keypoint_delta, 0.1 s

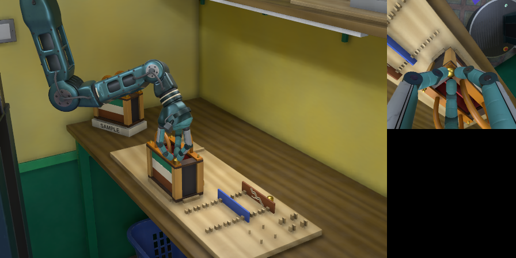R -56 639 1314, -1 100 0, -77 -1 64, 13, tips 0 -15 153, 13 7 153, -13 7 152. Base. Camera 813, 0 39 92, 100 1 0

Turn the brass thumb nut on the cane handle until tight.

R500506499500500504504500494t500499500i500500500m500500500 B500500500
